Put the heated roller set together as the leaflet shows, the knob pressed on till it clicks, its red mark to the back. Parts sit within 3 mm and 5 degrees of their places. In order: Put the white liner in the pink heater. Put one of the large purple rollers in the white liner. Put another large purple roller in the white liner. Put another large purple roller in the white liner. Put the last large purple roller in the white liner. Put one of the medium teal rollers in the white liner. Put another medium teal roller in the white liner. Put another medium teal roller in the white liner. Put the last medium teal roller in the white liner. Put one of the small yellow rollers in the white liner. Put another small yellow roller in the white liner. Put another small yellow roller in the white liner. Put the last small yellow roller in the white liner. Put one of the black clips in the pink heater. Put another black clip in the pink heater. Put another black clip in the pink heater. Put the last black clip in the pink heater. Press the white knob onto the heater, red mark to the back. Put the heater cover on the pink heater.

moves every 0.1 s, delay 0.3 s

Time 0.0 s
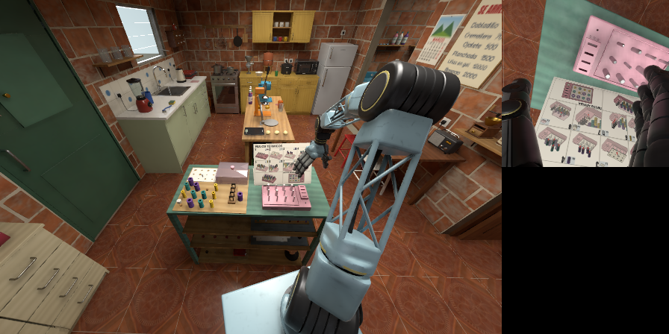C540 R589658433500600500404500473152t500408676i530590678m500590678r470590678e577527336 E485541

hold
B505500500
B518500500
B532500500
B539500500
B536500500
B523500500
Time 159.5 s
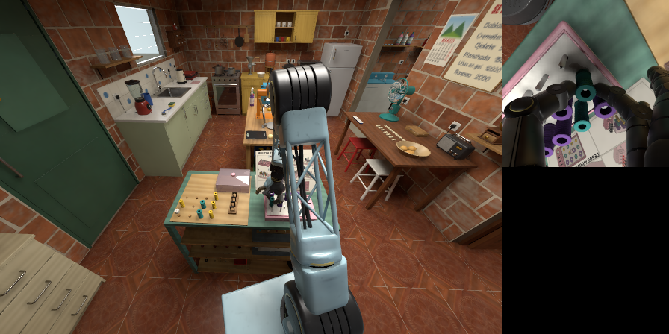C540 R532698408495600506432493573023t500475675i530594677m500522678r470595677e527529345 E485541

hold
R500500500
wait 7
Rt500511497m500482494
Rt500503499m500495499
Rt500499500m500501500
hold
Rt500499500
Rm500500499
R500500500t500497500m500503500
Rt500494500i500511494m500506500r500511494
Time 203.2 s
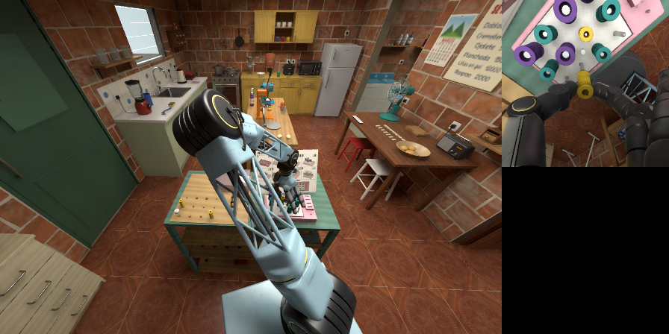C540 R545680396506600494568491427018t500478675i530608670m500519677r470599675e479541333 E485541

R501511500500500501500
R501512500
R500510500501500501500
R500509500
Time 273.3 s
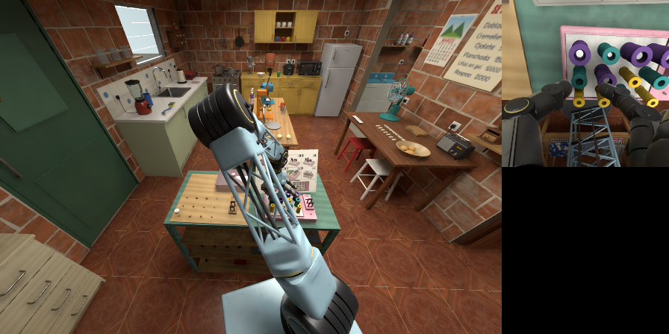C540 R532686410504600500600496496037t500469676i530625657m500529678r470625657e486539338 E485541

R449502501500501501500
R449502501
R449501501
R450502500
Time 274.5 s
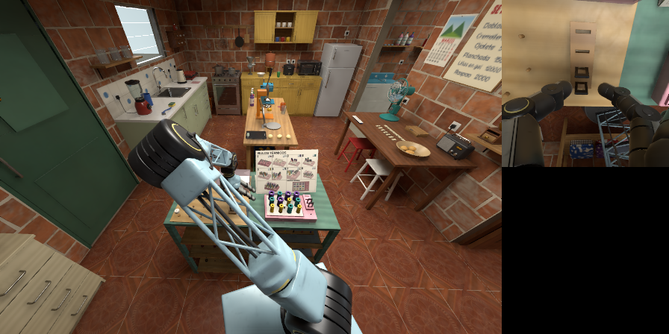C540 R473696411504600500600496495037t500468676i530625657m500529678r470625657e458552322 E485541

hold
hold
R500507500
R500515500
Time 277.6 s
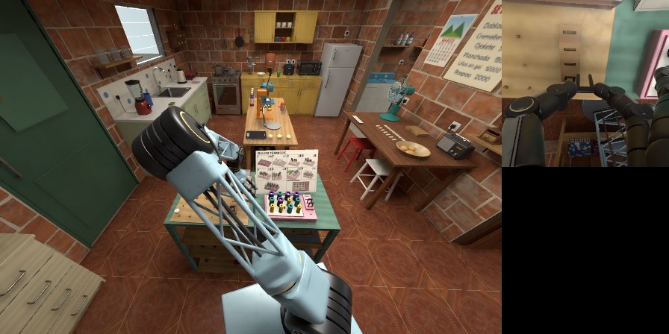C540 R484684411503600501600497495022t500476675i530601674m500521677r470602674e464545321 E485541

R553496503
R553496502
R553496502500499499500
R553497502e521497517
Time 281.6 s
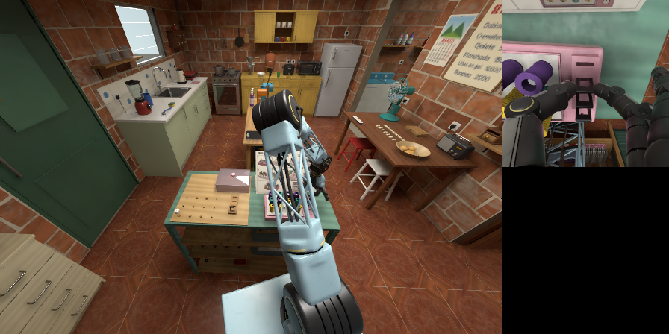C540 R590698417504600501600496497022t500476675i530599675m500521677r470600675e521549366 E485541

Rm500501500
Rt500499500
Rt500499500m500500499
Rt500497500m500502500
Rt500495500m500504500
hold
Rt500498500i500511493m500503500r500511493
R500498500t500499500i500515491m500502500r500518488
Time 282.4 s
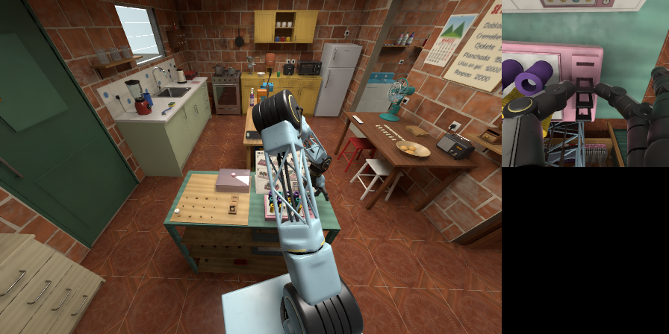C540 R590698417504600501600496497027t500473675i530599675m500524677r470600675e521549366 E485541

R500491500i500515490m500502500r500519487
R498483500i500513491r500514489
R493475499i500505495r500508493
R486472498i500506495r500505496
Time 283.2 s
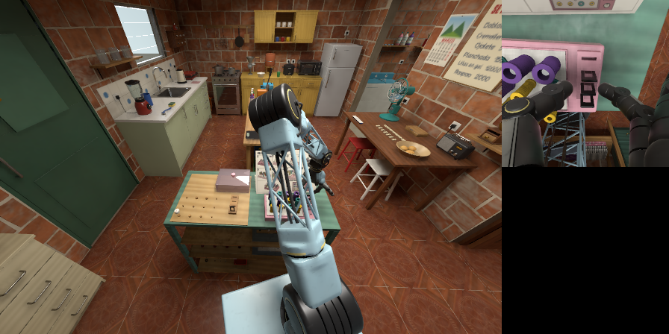C540 R587688416503600501600497497036t500469675i530616665m500529678r470623658e517543359 E485541

R449502494r500503497
R449501494r500503497
R449502494r500504496
R448502494499501500500i500501499
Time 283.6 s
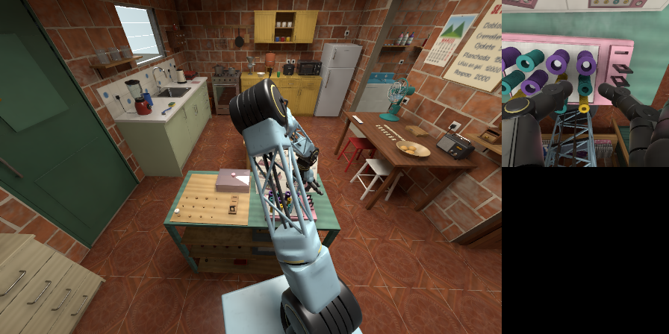C540 R568685414504600501600496497036t500469675i530622659m500529678r470621660e505539351 E485541

R448502494e471501481
R449502494e472501480
R449502494500500501500i500502498e475501480
R449502494e476502480
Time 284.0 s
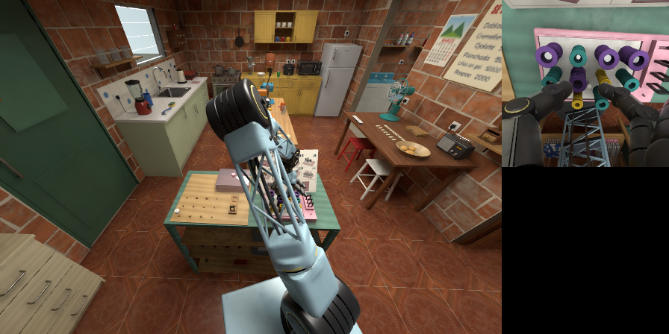C540 R546686411504600501600496496036t500469675i530624658m500529678r470621660e493538342 E485541

R449501494e476502480
R449501494e477503480
R449502494
R449502494
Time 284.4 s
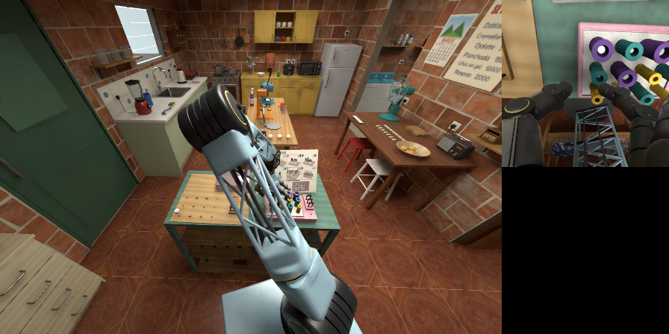C540 R523687408504600500600496496036t500469675i530623659m500529678r470621660e481539333 E485541

R449501494
R449502494
R451505494500501501500e478510484
R455509494
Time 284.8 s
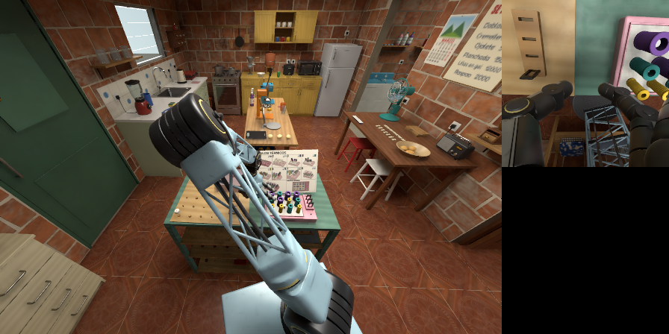C540 R500687405504600500600496496036t500469675i530623659m500529678r470621660e471540324 E485541

R465517495
R477524497
R489523500
R496517500
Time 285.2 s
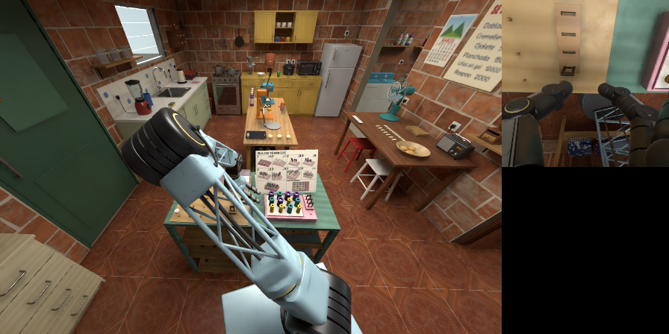C540 R479690403504600500600496495036t500469675i530623659m500529678r470621660e462545316 E485541

R500509500
hold
hold
hold
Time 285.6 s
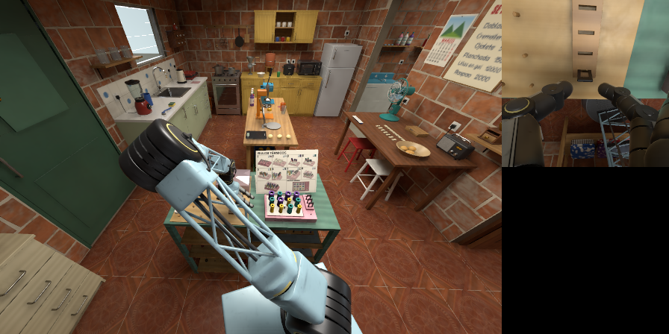C540 R473699402504600500600496495036t500469675i530623659m500529678r470621660e457550318 E485541

hold
hold
R501507500499500500500
R501515500
R501518500
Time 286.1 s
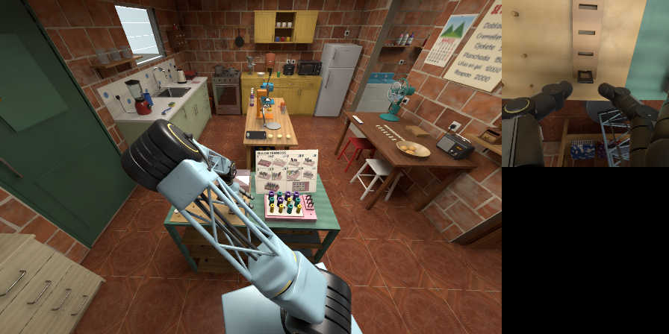C540 R472700402503600500600497495036t500469675i530623659m500529678r470621660e457551319 E485541

R500515500
R500508500
R500502500
hold
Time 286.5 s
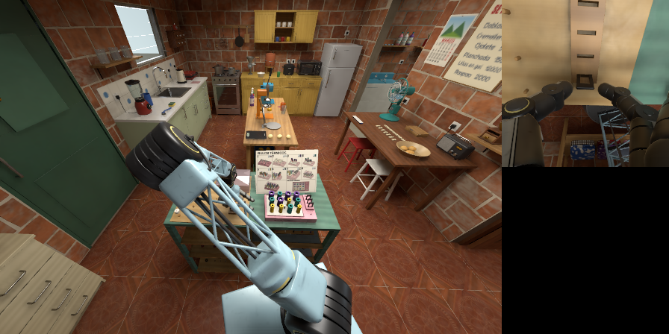C540 R473706402503600499600497495036t500469675i530623659m500529678r470621660e457554322 E485541

hold
Ri500502498m500499500r500503497
Rt500504500m500496500
Rm500492500
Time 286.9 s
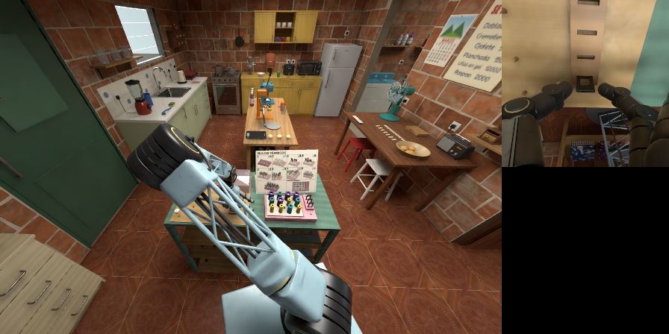C540 R473707402503600499600497495036t500469675i530623659m500529678r470621660e456555323 E485541

Rm500496500
Rt500504500m500496500
Rm500496500
R501499500t500504500
R501492500t500504499i500501499m500492497r500503497
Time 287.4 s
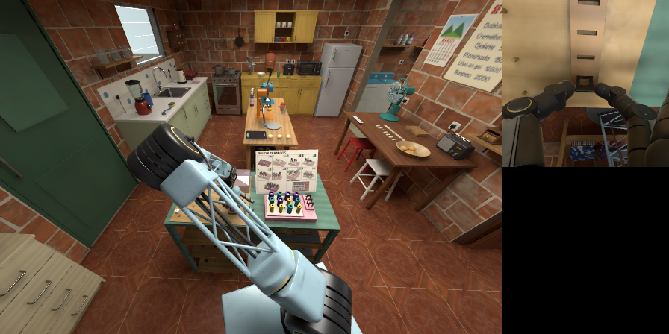C540 R473707402503600499600497495027t500473675i530622659m500523678r470620661e456555323 E485541

R500482500t500510497i500498502m500483494r500499500
R502471500t500515495i500494505m500476490r500496503e503487485
R506464500t500515494i500492506r500494504
R513461502t500517494i500492506m500477490r500496503
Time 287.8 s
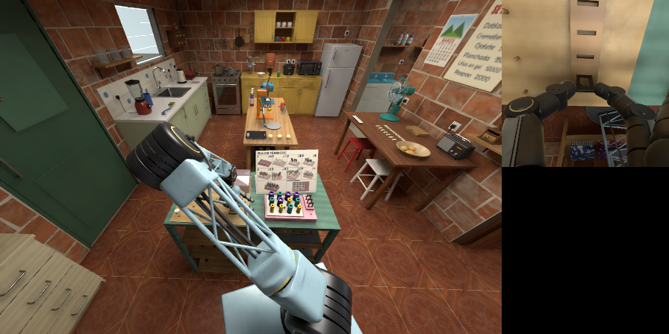C540 R473705402503600500600497495024t500475676i530621660m500522678r470619662e457554322 E485541

R523462504t500516494i500494504r500498502
R533470506i500498501m500476490
R541478508r500500499
R546486509500499499500
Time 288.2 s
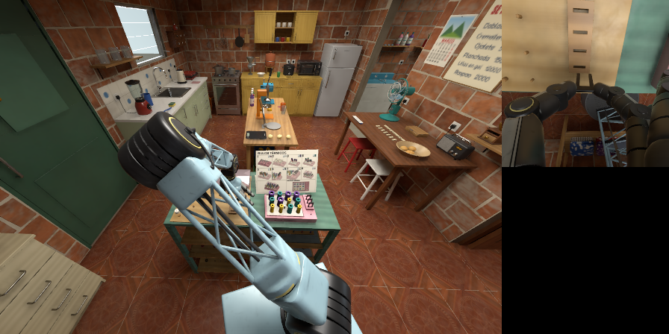C540 R477689402503600500600497495022t500475675i530609669m500521677r470608670e460546316 E485541

R549492509i500504497r500496502e517494515
R550494509r500492505e517497518
R550495509e520497519
R550495509e521497519
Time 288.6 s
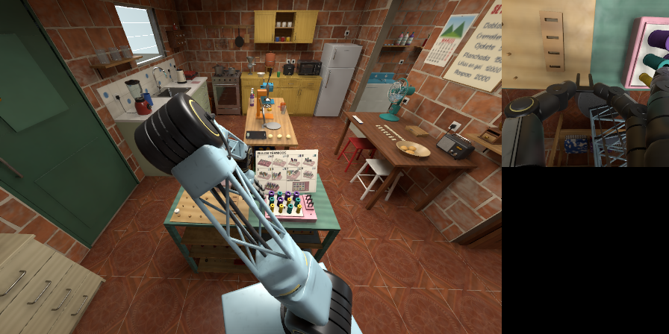C540 R495680406503600500600497496022t500475675i530603673m500521677r470608670e470538318 E485541

R550495509e521497519
R550495509e522498520
R550495509e522499520
R550494508e522500519
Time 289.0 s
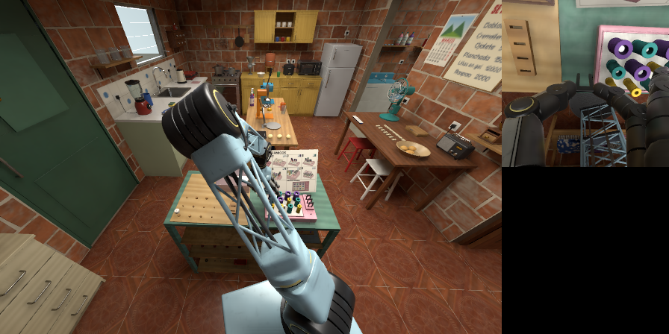C540 R517678410503600500600497496022t500475675i530602674m500521677r470600674e479536326 E485541

R550494508e523500519
R550494509500499500500e523502520
R550495510
R550495509
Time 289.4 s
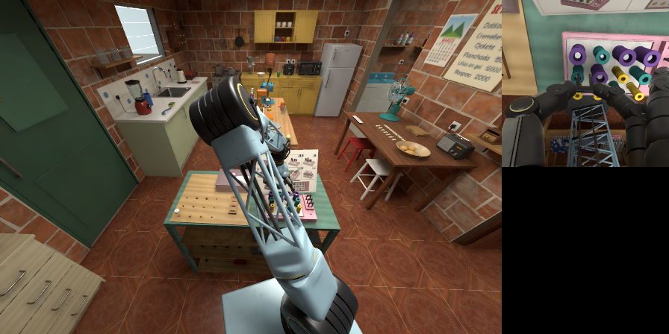C540 R539675414503600500600497496022t500475675i530602674m500521677r470600675e489535335 E485541

R550494509
R550495508
R549495509
R547498508e523508519
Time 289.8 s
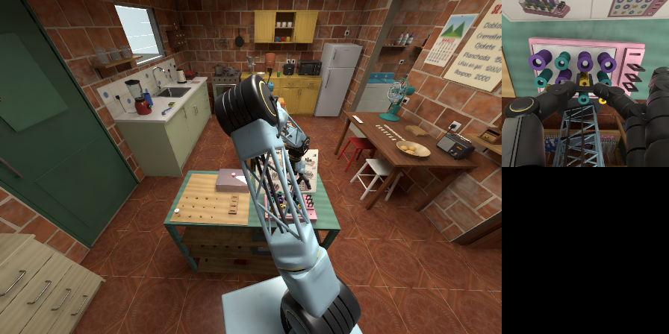C540 R561673418503600500600497497022t500475675i530602674m500521677r470600675e500536344 E485541

R544502507e521510520
R533512506
R522521504
R511522502
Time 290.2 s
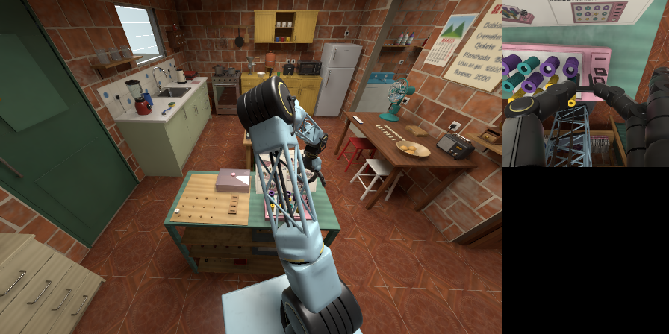C540 R582672422503600500600497497022t500475675i530602674m500521677r470600675e511539352 E485541

R504516501
R500509500
hold
hold
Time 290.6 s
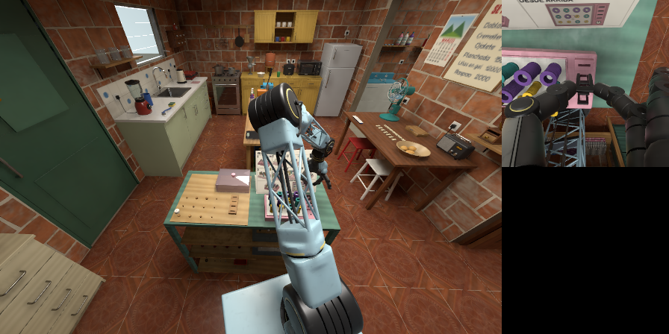C540 R591680424503600499600497497022t500475675i530602674m500521677r470600675e518544360 E485541

hold
R500506499
R500514499
R501520499
R501521499501500500500
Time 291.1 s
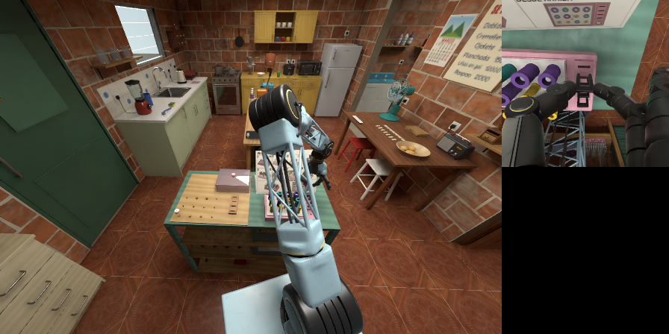C540 R590682424503600500600497497022t500475675i530602674m500521677r470600675e518545361 E485541

R501518500
R500513500
R500510500
R500508500
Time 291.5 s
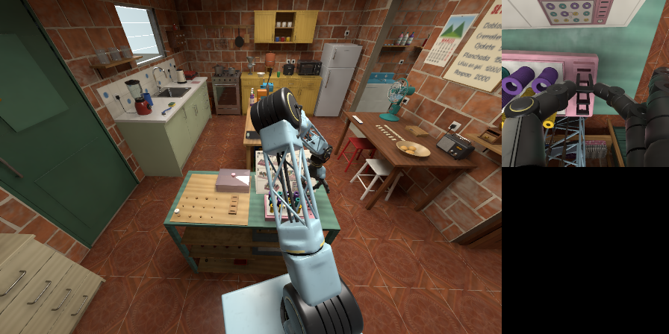C540 R591689423503600500600497497022t500475675i530602674m500521677r470600675e520548364 E485541

R500507499500500501500e500505504
R500507499
R500508500
R500508501
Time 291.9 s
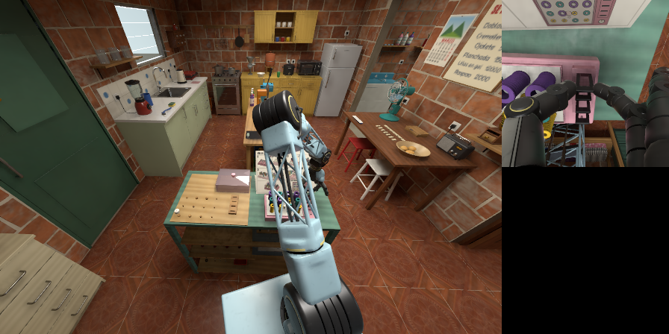C540 R591694423503600501600497497022t500475675i530602674m500521677r470600675e521550366 E485541

R500505500
hold
hold
Rt500508497i500503498m500488496
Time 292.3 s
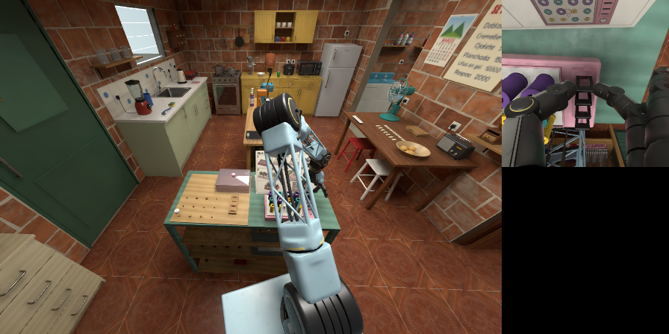C540 R591698423502600500600498497022t500475675i530602674m500521677r470600675e521553368 E485541

Rt500500499i500501500m500499500
Rt500499500m500501500
Ri500501499
Rt500499500
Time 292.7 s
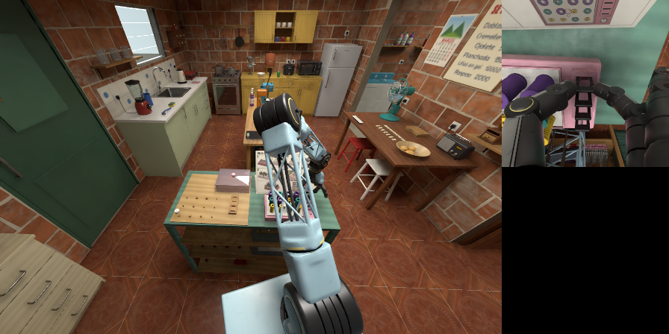C540 R591698423502600500600498497023t500475675i530601674m500521678r470600675e522553368 E485541

Rt500499500m500501500r500502499
Rt500495500i500506497m500506500r500506497
Rt500494500i500514491m500508500r500513492
Ri500514490m500505500r500516489
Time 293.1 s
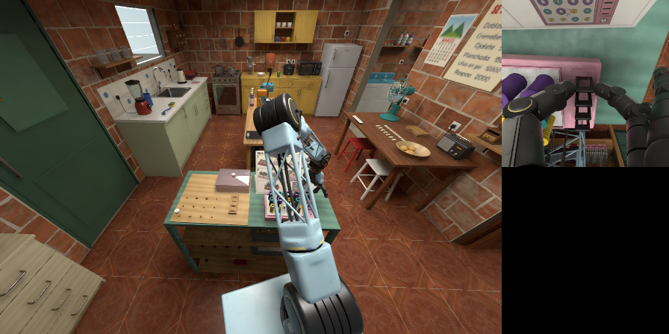C540 R591698423502600500600498497026t500473675i530602674m500523678r470600675e522553368 E485541

Rt500499500i500510493r500513491
R499495500i500505496r500511491
R499487500i500506495
R496478500500498500500r500505496
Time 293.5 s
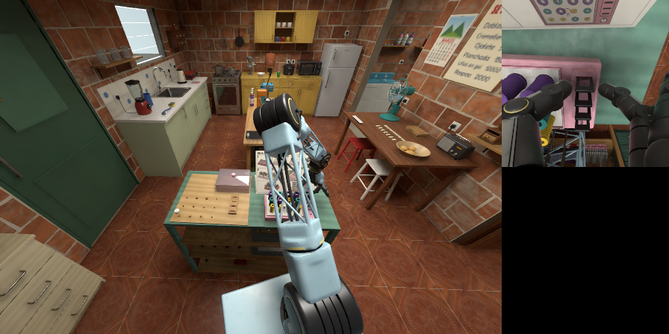C540 R591698423502600500600498497038t500468675i530614666m500529678r470614666e522553368 E485541

R489471499500494500500i500505496r500505496
R482474497500490500500i500505496r500505496
R474484497500487500500i500505496
R468495497499485500500i500505495
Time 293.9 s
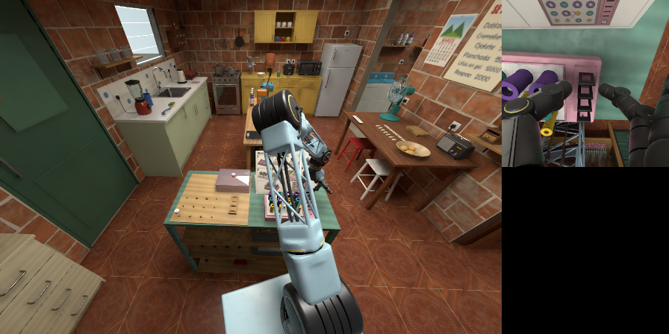C540 R589691423502600501600498499037t500469675i530616664m500529678r470621660e520550365 E485541

R464500497499483500500i500504496
R463502496500482500500i500504496e486492487
R463503496500482500500i500503497
R462503497499482500500
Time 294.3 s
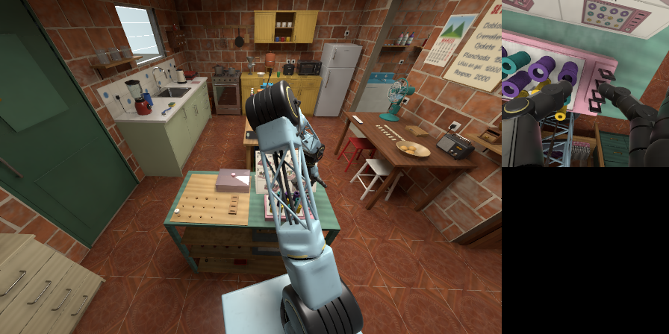C540 R577685422502600501598498520037t500469675i530621661m500529678r470624657e516542357 E485541

R463502497499482500500
R463502496500482501500i500503497
R463502496500482501500i500503497
R463502496500482500500i500506494
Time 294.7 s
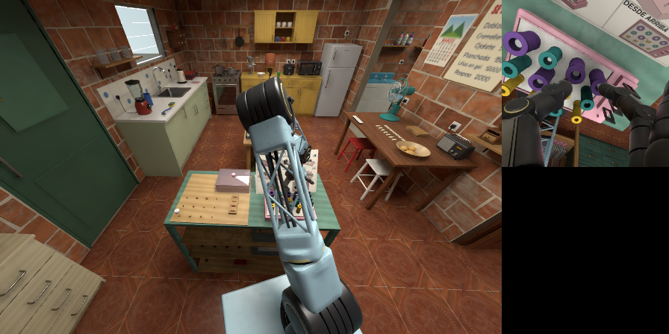C540 R561686420502600501589497546037t500469675i530619662m500529678r470625657e510538352 E485541

R462503496500482500500
R462503496500482500500
R463502496499482501500e490498491
R463502497499482501500
